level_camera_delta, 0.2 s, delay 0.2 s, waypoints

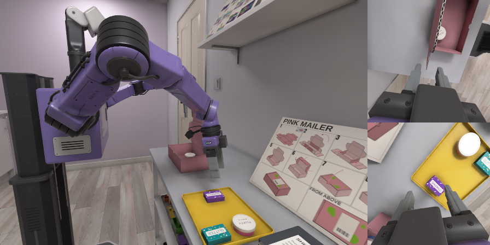R 118 259 574, 19 98 -7, -38 1 -93, 71. L 36 131 1051, 4 99 -13, -95 0 -33, 35. Base. Camera 362, 0 16 99, 100 0 0

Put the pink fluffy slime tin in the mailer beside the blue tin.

R530510387499542500500 L500500499 B500500500
